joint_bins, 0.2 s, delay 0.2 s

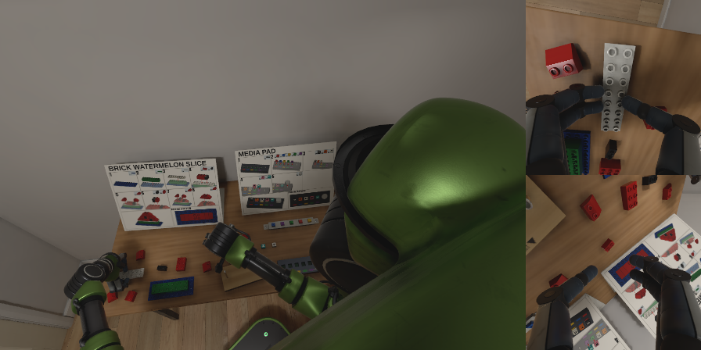R joints -17 -16 115 -15 -99 -14, 440 -151 989, 62 12 -78, 63 51 58, 44, tips 0 -31 145, 12 30 147, -12 30 147. L joints -2 17 60 29 -44 134, 618 161 877, 2 -1 -100, 84 -55 2, 21, tips 0 19 129, 12 -20 130, -12 -19 130. Torso joints 816. Base. Camera 89 -51 1814, 45 -42 -79, -68 -74 0

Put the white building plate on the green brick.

128 128 128 128 128 128 90 128 128 128 128 128 128 128 128 128 122 115 163 119 111 144 13 128 128 128 128 128 128 128 128 128 128 128 128 128
